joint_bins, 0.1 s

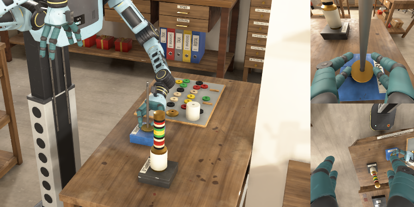R joints 171 81 -138 114 -67 115 123, 343 -379 452, 0 0 -100, 0 100 0, 112, tips 19 -66 131, 19 66 131, -19 66 131, -19 -66 131. L joints 33 21 -62 75 94 -35 23, 471 -81 66, 15 -86 -50, -98 -17 1, 36, tips 18 26 131, 19 -26 131, -19 -31 132, -19 31 132. Torso joints 870. Base. Camera 1265 -1345 953, -45 76 -47, 85 52 1

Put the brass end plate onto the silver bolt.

128 128 128 128 128 128 128 255 128 128 128 128 128 128 128 128 128 128 128 128 128 128 128 128 128 128 128 151 128 131 128 128 125 128 128 124 130 128 132 130 128 128 128 128
